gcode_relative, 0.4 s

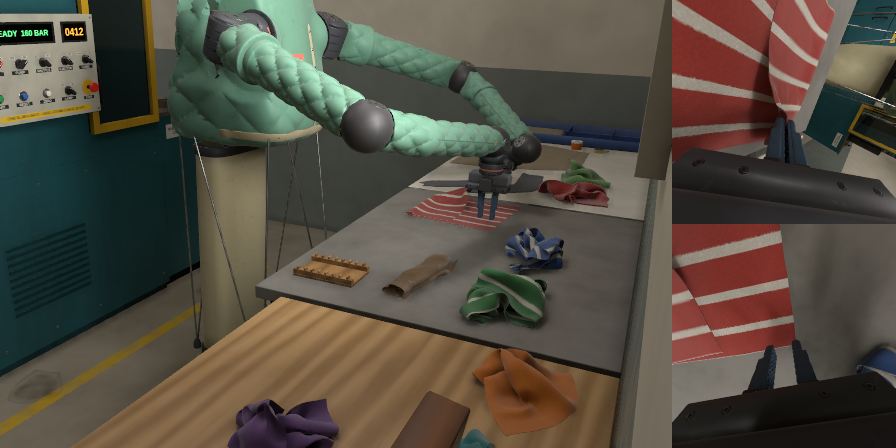R 727 81 844, 0 0 -100, 100 0 0, 23. L 606 287 862, -75 -13 -65, -64 -11 76, 2. Base. Camera 1228 -1631 1393, -48 82 -32, 86 51 2

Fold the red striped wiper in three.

T2 G91 G1 X8.1 Y3.9 Z-11.2 A0.0 B0.0 C0.0 S0.0
